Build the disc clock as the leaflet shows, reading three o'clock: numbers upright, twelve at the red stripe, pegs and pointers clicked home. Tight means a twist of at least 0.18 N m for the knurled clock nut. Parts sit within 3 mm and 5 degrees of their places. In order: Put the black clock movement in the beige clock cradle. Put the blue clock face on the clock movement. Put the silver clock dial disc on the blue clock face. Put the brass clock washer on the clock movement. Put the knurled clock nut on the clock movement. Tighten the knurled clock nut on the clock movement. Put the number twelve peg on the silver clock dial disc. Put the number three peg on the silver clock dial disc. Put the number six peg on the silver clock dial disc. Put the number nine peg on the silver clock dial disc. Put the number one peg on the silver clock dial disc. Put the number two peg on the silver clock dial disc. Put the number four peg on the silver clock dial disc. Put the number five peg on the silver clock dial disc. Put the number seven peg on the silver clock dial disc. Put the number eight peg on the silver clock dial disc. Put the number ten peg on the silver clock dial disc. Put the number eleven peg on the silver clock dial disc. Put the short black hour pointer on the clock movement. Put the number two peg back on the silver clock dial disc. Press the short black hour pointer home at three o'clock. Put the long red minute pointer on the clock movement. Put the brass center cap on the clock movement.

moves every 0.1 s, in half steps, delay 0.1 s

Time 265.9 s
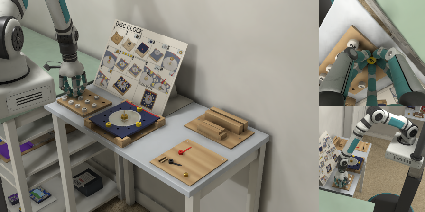C529 R406717677500600500581499558019t500483647i516495647m511514647r490514647l484494647e398567624

Rt500509495i488504492m491489492r508489492l513505492
R498504494t500511493i484505490m489487490r510486490l516505490
R499488496m490488491
R504468492r509487491
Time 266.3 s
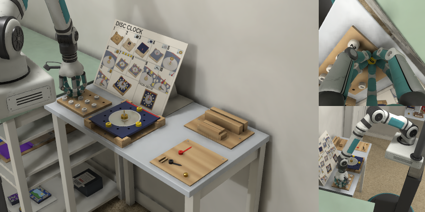C529 R406717676500600500581500558015t500484646i515495646m509513646r491513646l485495646e398567623

R520444478
R538434459
R562454436
R579480419
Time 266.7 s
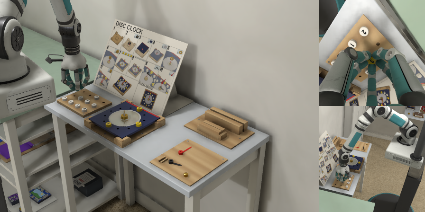C529 R414706668500600500581500558015t500484645i515495646m509513646r491513646l485495646e403556616

R588494412
R588494412
R587496410
R588496412
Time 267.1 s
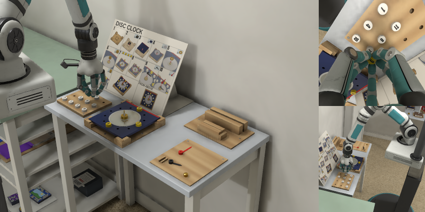C529 R433705649500600501581500558015t500484645i515495646m509513646r491513646l485495646e415550608

R581502416
R568510429
R540522458499498498500
R513528483t500510495r508486491
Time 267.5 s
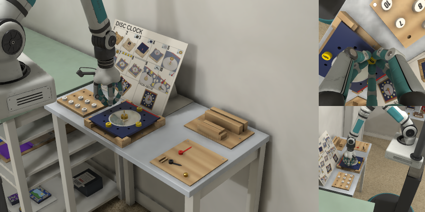C529 R448707635500600500581500559015t500484645i515495646m509513646r491513646l485495646e426551602

R501526497
R499518498
R499514498
R499516496
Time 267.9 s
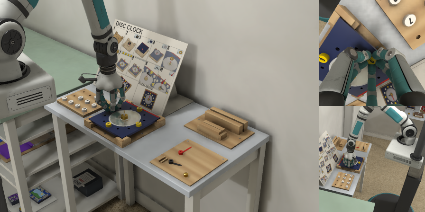C529 R448712635500600500581500559015t500484646i515495645m509512646r490513646l485495646e427554604

R499512496
Rm491488491r509487491
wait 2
R499504496t500505497i493502496m495494496r505493496l508503496
R499500496t500499500i499500500m500500501r500499500l501500500
R499498496i501500500m500501500r499500500l499500500
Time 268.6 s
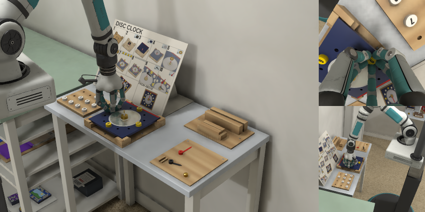C529 R448712635500600500581500559016t500484646i515495646m510513646r490513646l485495646e427554604

R499496496r499501500
R494478500500498500500t500500499i500500499m500501499l499500499
R484462508500496500500t500499499i501500499m500501499r499501499
R449470529500490500500t500497500i502499500m502502500r499502499l497499500
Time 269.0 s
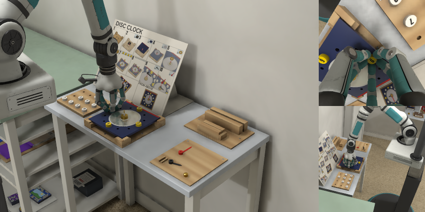C529 R447709636500600500580500560019t500483645i516495645m510514646r489514646l484494646e425551603

R411488548500484500500t500497501i503499501r498502500
R392500560500478500500t500497501i503499501m502502501r499502501l497499501
R390504562501478502500
R390506562501480502500
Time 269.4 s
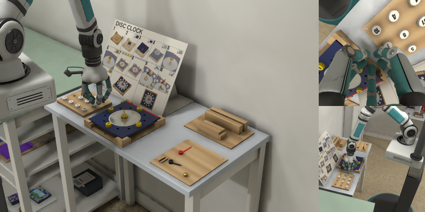C529 R428707647501600500571500570025t500480646i519494646m512516646r488516646l481493646e411551610

R394508559501482502500
R415524547501488502500m500501500
R442542533
R472542516
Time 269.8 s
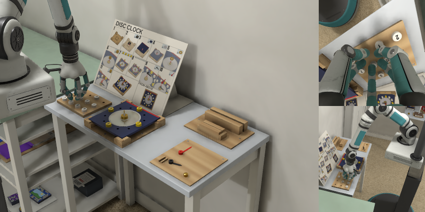C529 R408712658500600499563500577026t500479646i520494646m512517646r488517647l480493646e399557618

R491530503502500499500
R499514498
hold
Rr499501500
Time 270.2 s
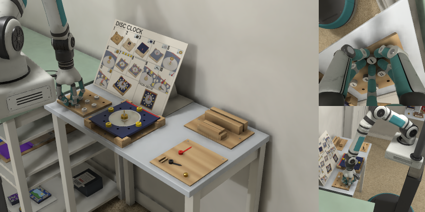C529 R405717660501600500563500577026t500479646i520494646m512517646r488517646l480493646e399561620

Rl499500500
Rt500501500i499500500m500499500r501499500l501501500
R501504497t500504500i496501500m498497500r502497500l504502500
R501506497
R501506496t500504500m498497500r503497500l504502500
Rt500504500i496501500m498497500r503496500l504502500
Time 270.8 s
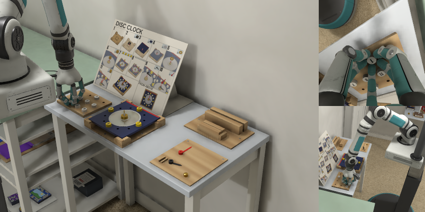C529 R405717660501600500563500577021t500482646i517494646m511515646r488515646l483494646e399561620

Rt500499500i501500500m497496500l499500500
Rm500501500r503495500l499500500
Rt500504498i494502497m497496497r504495497l506502497
R498504494t500510496i487504494m494492494r508492494l513505493
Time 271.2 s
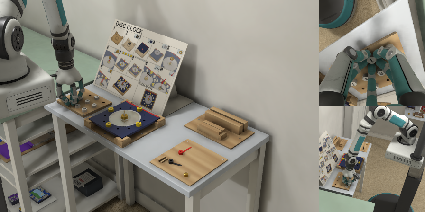C529 R406717660501600501563499577019t500482646i517494646m510514647r489513647l483494647e399561620

R498490494t500514493i483506490m490487491r510488490l518506490
R501468496t500512494i484504491m491487491l517504491
R516434490501500502500t500511494l516503491
R536416481r508488492
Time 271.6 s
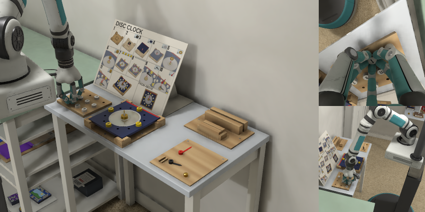C529 R405714660501600500563500577015t500484646i516496646m509513646r491513646l485496646e398558619

R569432467r508489492
R596460453
R611482448
R615494447
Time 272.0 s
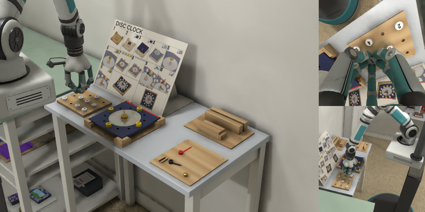C529 R422700652500600501563500577015t500484646i516495646m509513646r491513646l485496646e410547607

R615498447
R614496445
R614496445499498498500
R615498447
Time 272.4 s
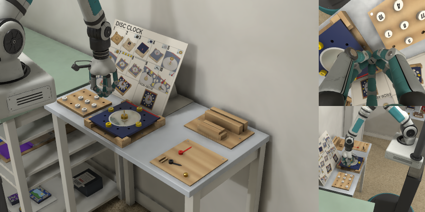C529 R448700641499600500563500578015t500484646i516495646m509513646r491513646l485496646e424547600

R615498447
R611500448i483503490m492487491r508489493l516502491
R597520455
R574544463
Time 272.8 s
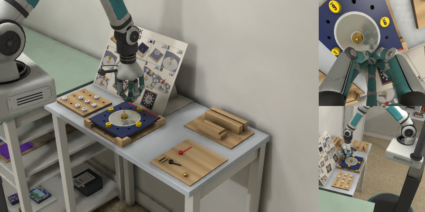C529 R472700630500600501563500578015t500484646i515495646m509513646r491513646l486495646e437551593

R541548479
R513538493
R499526498
R497518499
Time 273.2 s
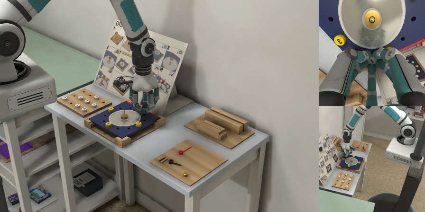C529 R480710627500600500563500578015t500484646i515495646m509513646r491512646l486495646e443558594

R499516498
R499516498
R499512498
hold
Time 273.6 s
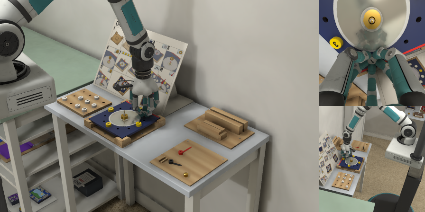C529 R480712627500600500563500578015t500485646i515495646m509513645r491512646l486495646e444560595

hold
R499506496t500505497i491502496m496493496r504495497l508501496
R499502496t500501500i499500500m500499500r500499500l501500500
R497500497t500499500i501500500m500501500r500501500l499500500
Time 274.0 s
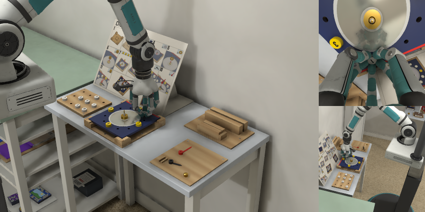C529 R480712627500600500562500578016t500484646i516495646m510513646r491513646l485495646e444560595

R497498497r500501500
R497482497500502500500t500499499i501500499m500500499r499501499l499499499
R490462501500506500500t500498500m501500499
R465448515500510500500t500497500i502499500m502502500r498502500l497499500
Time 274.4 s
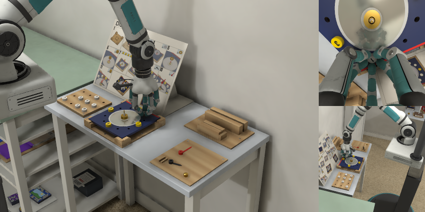C529 R479708627500600500564500577019t500483645i517495645m510514645r490514646l484495646e442557594

R434454530500512500500t500497501l496499501
R411476542500516500500t500497501i502499501r498502501
R398498549501518502500i502499501
R393508553501520502500r499501500
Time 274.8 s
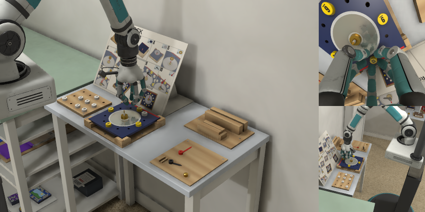C529 R462703636500600500572500569025t500479646i519494646m512516646r488516646l480494646e431551598

R393508553501522502500
R395506550502524499500r500501500
R394506548502524499500m500501500
R394508548501524502500
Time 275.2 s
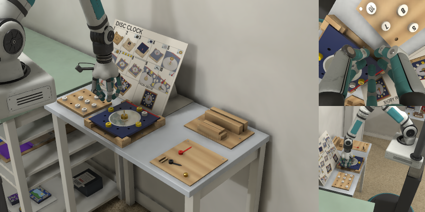C529 R438705647501600500583499555026t500479647i520494647m512517646r488517646l480494646e418551607

R395508550501522502500
R395508552501520502500
R395508552501518502500
R395508550501516502500
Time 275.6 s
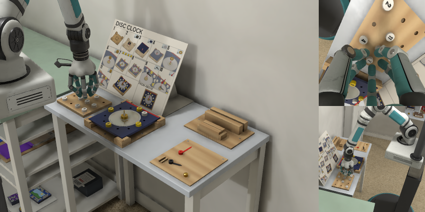C529 R415707659500600499591500542026t500479647i520494647m512517646r488517646l480494646e404553614

R398510547503514501500
R423526536
R452544521
R480542509
